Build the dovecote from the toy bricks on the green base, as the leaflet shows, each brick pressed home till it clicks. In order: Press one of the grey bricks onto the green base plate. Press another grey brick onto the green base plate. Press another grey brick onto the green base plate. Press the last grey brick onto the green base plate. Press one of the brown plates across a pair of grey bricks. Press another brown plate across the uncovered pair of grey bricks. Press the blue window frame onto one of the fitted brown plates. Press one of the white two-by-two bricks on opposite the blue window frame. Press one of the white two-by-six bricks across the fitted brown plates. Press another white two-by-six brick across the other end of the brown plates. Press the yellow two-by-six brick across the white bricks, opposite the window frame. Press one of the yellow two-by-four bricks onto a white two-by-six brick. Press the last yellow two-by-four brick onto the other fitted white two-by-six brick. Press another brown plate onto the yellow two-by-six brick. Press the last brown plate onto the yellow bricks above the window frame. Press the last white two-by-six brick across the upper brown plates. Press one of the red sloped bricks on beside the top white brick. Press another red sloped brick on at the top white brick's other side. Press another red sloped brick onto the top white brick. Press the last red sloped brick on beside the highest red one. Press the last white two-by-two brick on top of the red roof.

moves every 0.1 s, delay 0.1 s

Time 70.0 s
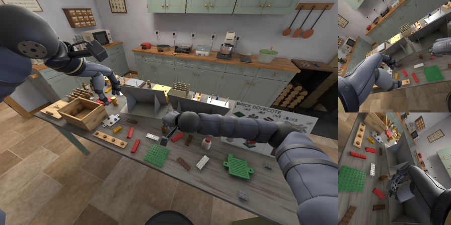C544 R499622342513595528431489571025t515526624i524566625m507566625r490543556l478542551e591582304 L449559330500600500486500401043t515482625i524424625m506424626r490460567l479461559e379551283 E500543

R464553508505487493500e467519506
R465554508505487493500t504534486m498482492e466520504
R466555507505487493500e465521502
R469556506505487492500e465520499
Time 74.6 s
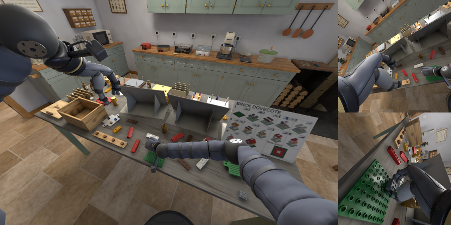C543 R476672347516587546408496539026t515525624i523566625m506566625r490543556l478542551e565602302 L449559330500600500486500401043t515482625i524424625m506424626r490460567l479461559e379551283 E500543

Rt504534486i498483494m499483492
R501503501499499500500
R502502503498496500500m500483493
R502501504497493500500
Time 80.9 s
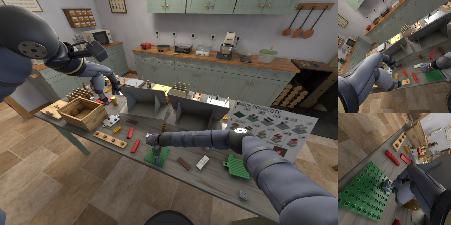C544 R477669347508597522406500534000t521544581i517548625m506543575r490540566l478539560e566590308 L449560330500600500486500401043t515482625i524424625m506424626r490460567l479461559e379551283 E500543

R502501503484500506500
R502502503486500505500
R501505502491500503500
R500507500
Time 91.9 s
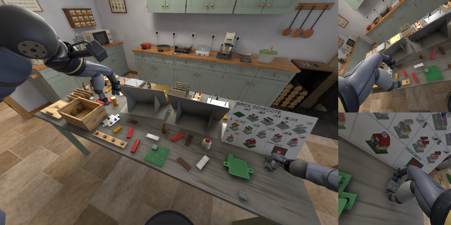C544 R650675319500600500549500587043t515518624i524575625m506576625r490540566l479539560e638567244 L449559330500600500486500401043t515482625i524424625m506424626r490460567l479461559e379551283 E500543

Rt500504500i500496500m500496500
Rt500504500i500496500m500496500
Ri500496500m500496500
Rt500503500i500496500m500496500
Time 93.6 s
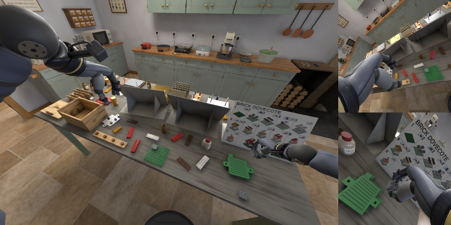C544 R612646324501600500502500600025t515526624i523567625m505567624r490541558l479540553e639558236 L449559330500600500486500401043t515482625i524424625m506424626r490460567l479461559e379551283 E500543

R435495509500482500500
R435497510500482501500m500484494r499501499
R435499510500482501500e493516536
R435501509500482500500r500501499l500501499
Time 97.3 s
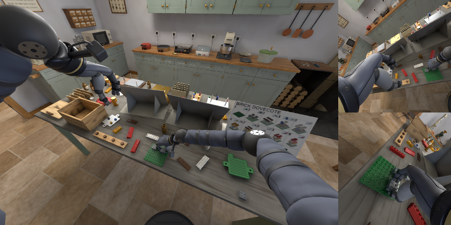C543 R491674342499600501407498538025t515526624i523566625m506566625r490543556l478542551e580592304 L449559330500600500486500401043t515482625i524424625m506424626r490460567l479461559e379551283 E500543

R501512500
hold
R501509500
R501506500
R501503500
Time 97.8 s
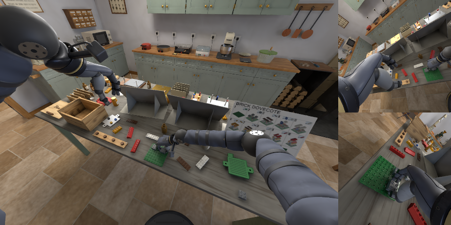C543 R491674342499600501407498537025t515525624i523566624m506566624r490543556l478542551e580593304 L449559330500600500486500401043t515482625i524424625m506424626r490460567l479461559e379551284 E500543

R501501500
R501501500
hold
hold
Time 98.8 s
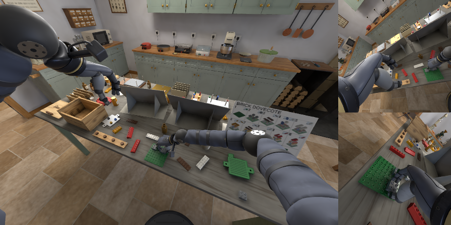C544 R491673341499600501407499538030t515522624i524568625m506568625r490543556l478542551e581592303 L449559330500600500486500401043t515482625i524424625m506424626r490460567l479461559e379551283 E500543

R502482499t500494500i500506500m500506500r500498502l500499501
R506470496t500495500i500505500r500498506l500500503
R520465489r500499505l500499504
R534466480t500499500r500499503l501498506e542477490
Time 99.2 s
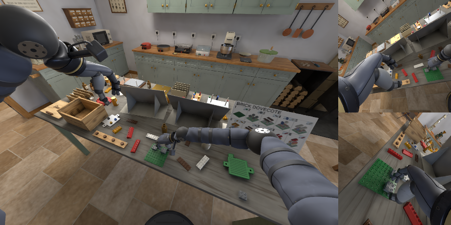C544 R492666341499600501407499538040t514518624i524574625m506574625r490541558l478541552e584589304 L449560330500600500486500401043t515482625i524424625m506424626r490460567l479461559e379551283 E500543

R546472473500501500500m500501500r500500502e550479481
R552480470499501500500i500501500r500500502e552482473
R554487468r500500502l500500502e551484467
R554491468r500500502e548484462
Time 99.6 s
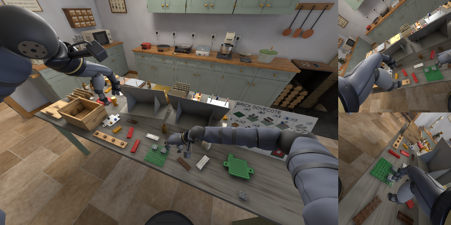C544 R510654331499600501408498539043t514517624i524575625m506576625r490540562l479539558e604580296 L449560330501600500486500401043t515482625i524424625m506424626r490460567l479461559e379551283 E500543

R555495467499501499500r500500502e546483457
R555497467r500500502
R555499467r500500502
R555500468
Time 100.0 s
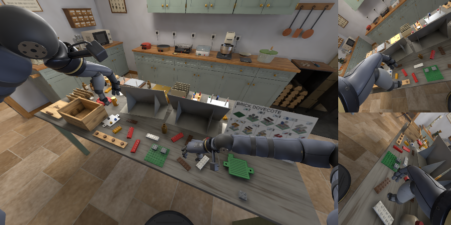C544 R536651315499600501408499540043t514517624i524576625m506576625r490540565l478539559e628572273 L449560330501600500486500401043t515482625i524424625m506424626r490460567l479461559e379551283 E500543

R555502468499501500500
R555504468
R555505468
R554507468
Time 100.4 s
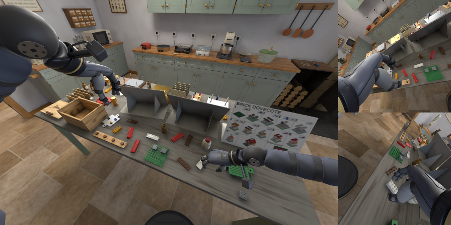C544 R560652302499600501409499541043t514517624i524576625m506576625r490540566l478539559e638564248 L449559330501600500486500401043t515482625i524424625m506424626r490460567l479461559e379551283 E500543

R554509469499501499500
R554512469
R551515471
R545518475500500500500
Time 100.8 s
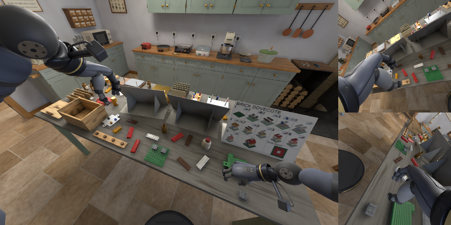C544 R583656288500600500409500542043t514517624i524576625m506576625r490540566l478539559e639557229 L449559330500600500486500401043t515482625i524424625m506424626r490460567l479461559e379551283 E500543

R530521483
R516523491
R506515497
R502506499
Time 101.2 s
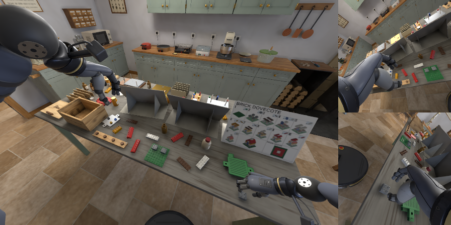C544 R594665282499600500409500542043t514517624i524576625m506576625r490540566l478539559e639557228 L449559330500600500486500401043t515482625i524424625m506424626r490460567l479461559e379551283 E500543

hold
hold
R499499500
hold
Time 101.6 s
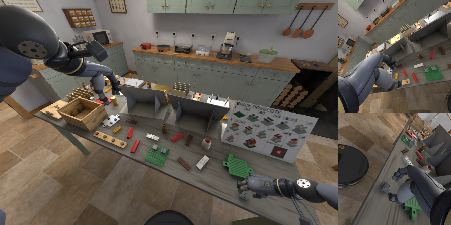C544 R595665282500600500409500542043t514517624i524576625m506576625r490540566l478539559e639557228 L449559330500600500486500401043t515482625i524424625m506424626r490460567l479461559e379551283 E500543

R499506501
R497515501
R497521500t501505500i500496500m500496500
R499522500500501499500
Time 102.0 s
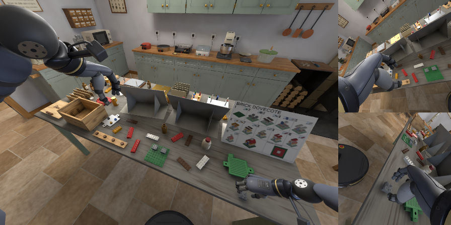C544 R594669282500600500409500542043t514517624i524576625m506576625r490540566l478539559e640559233 L449559330500600500486500401043t515482625i524424625m506424626r490460567l479461559e379551283 E500543

R500516500m500496500
R500507499t500503500i500497500m500496500
Rt500503500i500497500m500496500
Rm500496500
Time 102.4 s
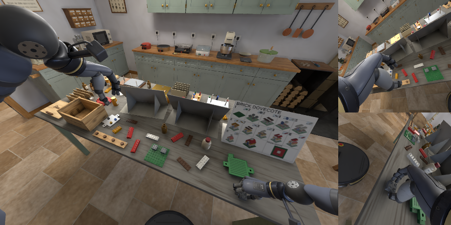C544 R594675282500600500410501543033t515522624i524571625m506570625r490540566l478539559e639561236 L449559330500600500486500401043t515482625i524424625m506424626r490460567l479461559e379551283 E500543

R499500500t500503500i500497500m500496500
Rt500499500m500501500
R500492500i500497500m500501500
R500477500i500497500
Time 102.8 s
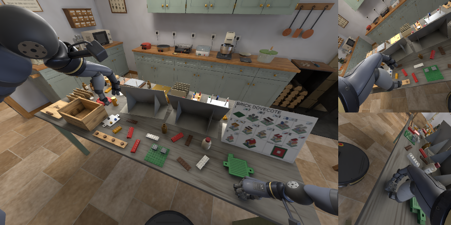C544 R593674282501600500410501543030t515523624i524568625m506568625r490540566l478539559e639561235 L449559330500600500486500401043t515482625i524424625m506424626r490460567l479461559e379551283 E500543

R500461500t501513497i499496499m500494498r500500499l501500499
R499449499t502526493i499491498m500488496r500500497l501500497
R489450504t503535487i498486495m499484493
R470462513500499501500t503532488i498484495m499484494r500500497
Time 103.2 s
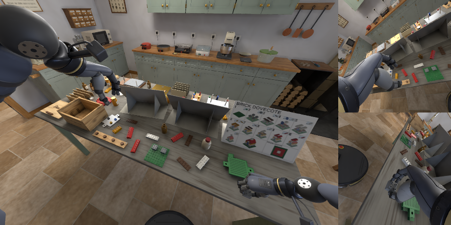C544 R593657282501600500410501543026t515526624i524567625m506567625r490540564l479539557e639553222 L449559330500600500486500401043t515482625i524424625m506424626r490460567l479461559e379551283 E500543

R453477520t503532488i498483494m499483493r500500497l500500498
R445489524l500500498
R443496525r500500497l500501498
R442498525500500500500
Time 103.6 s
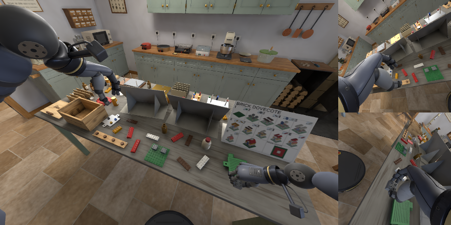C544 R576648289500600500409500542025t515526624i523567625m505566625r491540561l479540555e640556230 L449559330500600500486500401043t515482625i524424625m506424626r490460567l479461559e379551283 E500543

R442499523500499500500i498484495r499500497l500501498
R442501524e486527560
R442503524
R442503525m500484494r500501499l500501498
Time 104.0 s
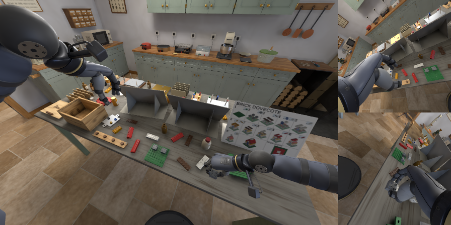C544 R548648301500600500408500540025t515526624i523567625m505566624r490540558l478541553e633571261 L449559330500600500486500401043t515482625i524424625m506424626r490460567l479461559e379551283 E500543

R442504524
R443506524500499500500
R443507523r500501499
R443508523e454522543
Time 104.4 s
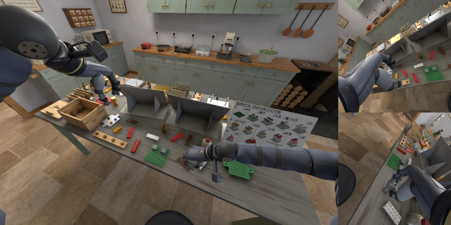C544 R527650310501600499408501540025t515526624i523566625m506566625r490541557l478542551e622580278 L449559330500600500486500401043t515482625i524424625m506424626r490460567l479461559e379551283 E500543

R443509523501500501500e452519538
R444511524r500502499
R446514523501499500500
R450517521
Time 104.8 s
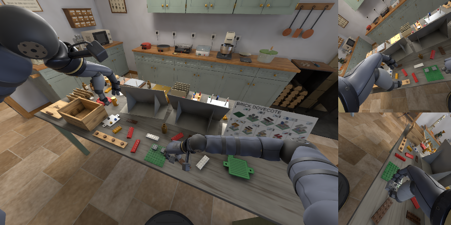C544 R502654320500600499408500539025t515526624i523566625m506566625r490542556l478542551e601589294 L449560330500600500486500401043t515482625i524424625m506424626r490460567l479461559e379551283 E500543

R462520516
R478523510
R491520504
R499510501
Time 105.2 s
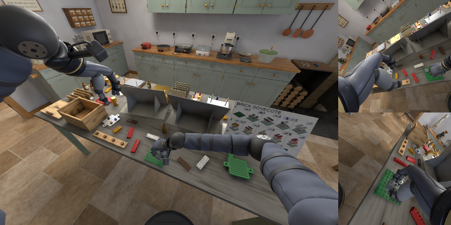C544 R485664327501600500408501539025t515526624i523566625m506566625r490543556l478542551e583597300 L450560330500600500486500401043t515482625i524424625m506424626r490460567l479461559e380551283 E500543

R501503500
hold
hold
hold
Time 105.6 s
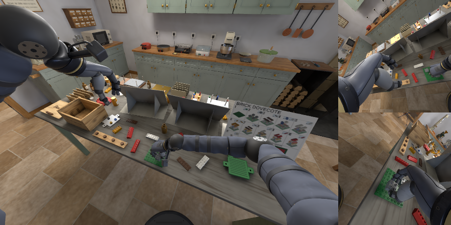C544 R484665327500600500408500539025t515526624i523566625m506566625r490543556l478542551e582597300 L449559330500600500486500401043t515482625i524424625m506424626r490460567l479461559e379551283 E500543

R495495502
R490492504500499501500
R491497503
R496506501
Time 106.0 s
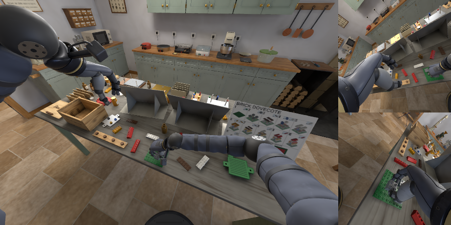C544 R482664328500600500408500538025t515526624i523566625m506566625r490543556l478542551e580597301 L449559330500600500486500401043t515482625i524424625m506424626r490460567l479461559e379551283 E500543

hold
hold
R501500500
hold
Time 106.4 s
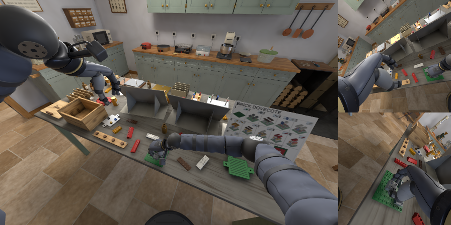C544 R481665328499600500407499538025t515526624i523566625m506566625r490543556l478542551e579597301 L449559330500600500486500401043t515482625i524424625m506424626r490460567l479461559e379551283 E500543

hold
hold
R505502497501499500500
R511504495502498500500
R511507495
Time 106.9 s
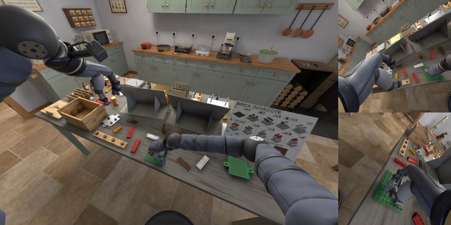C544 R483666328500600501407499537025t515526624i523566625m506566625r490543556l478542551e582598300 L449560330500600500486500401043t515482625i524424625m506424626r490460567l479461559e379551283 E500543

R508510497501500501500e506502497
R503513499501500501500
R501513500
R499510500t502532488m500483493
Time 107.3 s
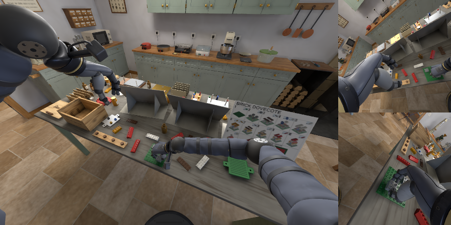C544 R485670327499600503407498536025t515526624i523566625m506566625r490543556l478542551e583599299 L449559330500600500486500401043t515482625i524424625m506424626r490460567l479461559e379551283 E500543

R500506500
R500503500
hold
hold
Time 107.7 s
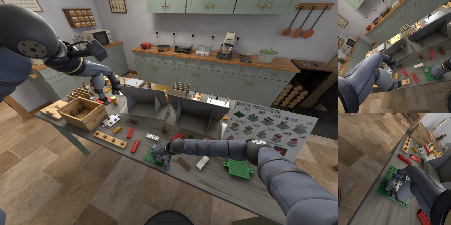C544 R485672327499600503407498536025t515526624i523566625m507566625r490543556l478542551e582600299 L449559330500600500486500401043t515482625i524424625m506424626r490460567l479461559e379551283 E500543

hold
R500506499
R500509499
R500512499
R501513500
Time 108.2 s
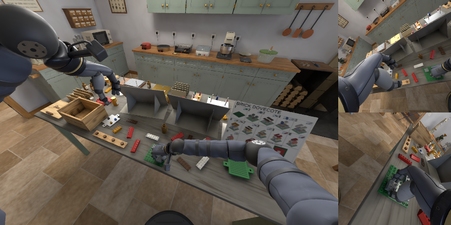C544 R485673327498600503407497536025t515526624i523566625m507566625r490543556l478542551e582600298 L449559330500600500486500401043t515482625i524424625m506424626r490460567l479461559e379551283 E500543

R501513499t504534487m499485494
R501512499
R501509499
R501506499
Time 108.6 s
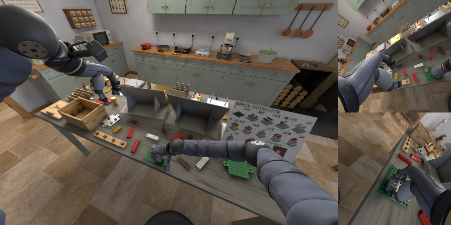C543 R485674328498600503407497536025t515525624i523565624m507565624r490543556l478542551e581601299 L449559330500600500486500401043t515482625i524424625m506424626r490460567l479461559e379551284 E500543

R501504499
R501501499
hold
hold
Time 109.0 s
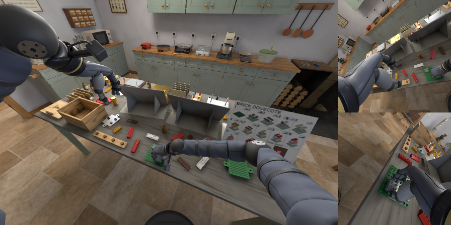C544 R485673327499600503407498536025t515525624i523566625m507566624r490543556l478542551e582600298 L449559330500600500486500401043t515482625i524424625m506424626r490460567l479461559e379551283 E500543

hold
R501500499t501518495i499492498m499492497
R501499499t500499500i500499500m500499500
R500499500t500498500i500501500m500501500
Rt500498500i500503500m500503500
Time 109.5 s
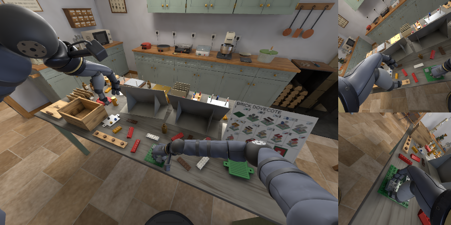C544 R486673327499600503407498536029t515522624i524566625m507566625r490543556l478542551e582600298 L449559330500600500486500401043t515482625i524424625m506424626r490460567l479461559e379551283 E500543

R500498500t500498500i500504500m500504500
R500495500t500494500i500508500m500507500r500499502l500499501
R501484500500502500500t500495500i500506500m500506500r500496503l501497503
R502471500500504500500t500497500r500499505l500499504
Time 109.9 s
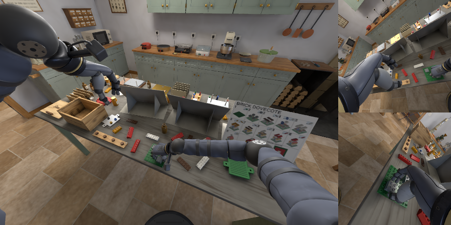C544 R485671327499600503407498537039t515519624i524573625m507572625r490542557l478541551e583600298 L449559330500600500486500401043t515482625i524424625m506424626r490460567l479461559e379551283 E500543

R508458501500508500500t500501500r500499504l500499503
R515450501499511500500t500506500i500497500m500496500r500500507l500500506e520481502
R521446501499513500500t500506500l501499505
R524446501499514500500t500505500i500496500m500496500
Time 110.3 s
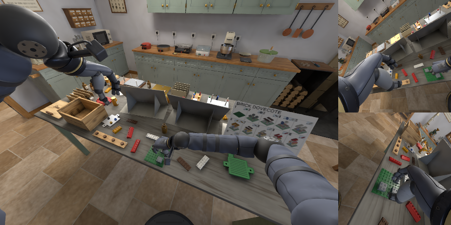C544 R491650327499600503414498551035t515522624i524572625m507572625r490540565l478539558e591593299 L449559330500600500486500401043t515482625i524424625m506424626r490460567l479461559e379551283 E500543

R527447501499514499500t500503500i500497500m500497500
R529448502499514499500t500503499i500499500m500499500
R531448502499515500500t501512497i500496499m500495498r500500498l500501498e524472496
R532449502499515500500t500502500i500500501m500499500r499500500l500501500
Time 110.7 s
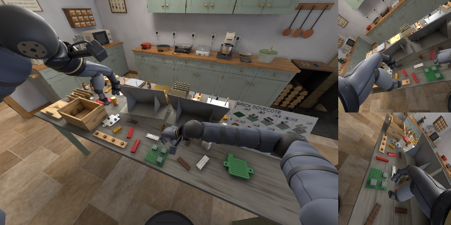C544 R503627328499600502427498568026t516527623i523569625m507568624r490540565l479539559e602583297 L449560330500600500486500401043t515482625i524424625m506424626r490460567l479461559e379551283 E500543

R533449502499514499500t500507499i500496500m500496500r500500499l500500499
R533450501499514499500t499494502i500500501m500502502r500500501l500499501
R534450501499514500500m500502501
R535451502498514500500r500500501
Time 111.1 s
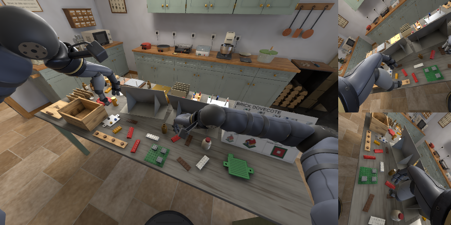C544 R518606329499600502443498582026t515527624i524568626m507568625r490540565l478539559e611572293 L449560330500600500486500401043t515482625i524424625m506424626r490460567l479461559e379551283 E500543

R535451502498514499500i500501500e519471489
R535451502499514499500e517469488
R535451502499514499500
R536451502499514500500
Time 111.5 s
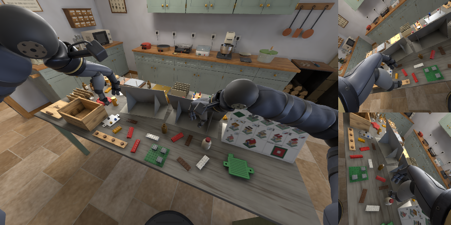C544 R533584329500600501461499592029t515525625i524569626m507569625r490540566l478539559e618559288 L449559330500600500486500401043t515482625i524424625m506424626r490460567l479461559e379551283 E500543

R536452502499514500500
R536454502499514499500
R532459502499512499500
R526467502499510500500
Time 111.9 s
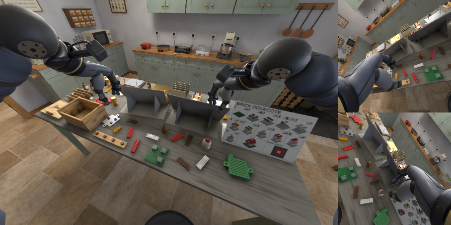C544 R548565330500600500480500598029t515525625i524569626m507569625r490540566l478539559e622551283 L449559330500600500486500401043t515482625i524424625m506424626r490460567l479461559e379551283 E500543

R515481501499506500500
hold
hold
hold
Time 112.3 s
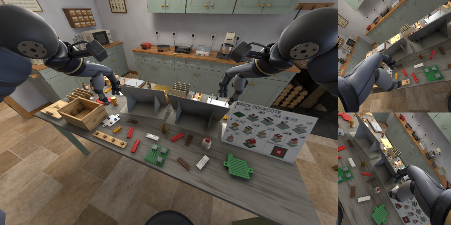C544 R552560330500600499486501599029t515525625i524569626m507569625r490540566l478539559e623549282 L449559330500600500486500401043t515482625i524424625m506424626r490460567l479461559e379551283 E500543

hold
R500500500
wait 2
B500500499
B499500495
B498500489
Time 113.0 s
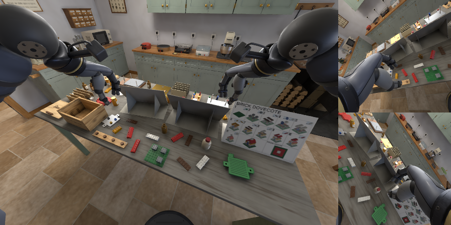C544 R552560330500600499485501599029t515525625i524569626m507569625r490540566l478539559e623549281 L449559330500600500486500401043t515482625i524424625m506424626r490460567l479461559e379551283 E500543

B497500482
R501500499 B496500477
B495500471
L501500500 B494500466
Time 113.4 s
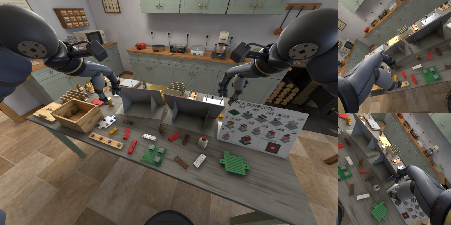C544 R552560330500600499485501599029t515525625i524569626m507569625r490540566l478539559e624549280 L449559330500600500486500401043t515482625i524424625m506424626r490460567l479461559e380551284 E500543

B493500461
R501500499 B492500456
L501499499 B491500450
B490500445
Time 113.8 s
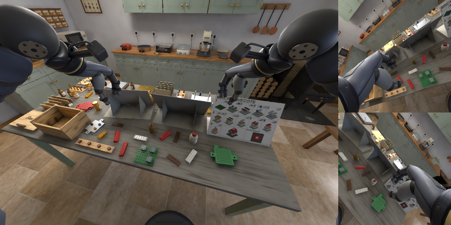C544 R552560330500600499485501599029t515525625i524569626m507569625r490540566l478539559e625549279 L450559330500600500486500401043t515482625i524424625m506424626r490460567l479461559e381551285 E500543

B489501441
B489501437
B488501434
L500500500 B487501431
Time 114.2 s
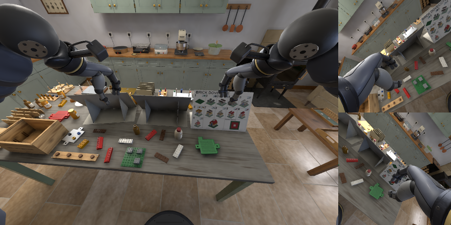C544 R552560330500600499485501599029t515525625i524569626m507569625r490540566l478539559e625549278 L450559330500600500486500401043t515482625i524424625m506424626r490460567l479461559e381551285 E500543

B487501427
B486501423
R501500499 L501500500 B485501421
B485501419
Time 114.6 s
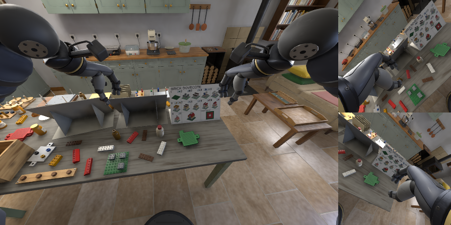C544 R552560330500600499485501599029t515525625i524569626m507569625r490540566l478539559e623549281 L450559330500600500486500401043t515482625i524424625m506424626r490460567l479461559e379551283 E500543

B485501416
B485501414
B485501414
B484501413
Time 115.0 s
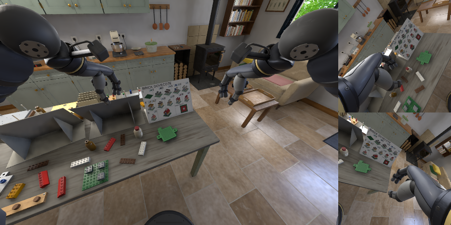C544 R552561330500600499485501599029t515525625i524569626m507569625r490540566l478539559e623549281 L450559330500600500486500401043t515482625i524424625m506424626r490460567l479461559e379551283 E500543

B484502412
B484502412
R500499499501501500500 B485502414
B485502415
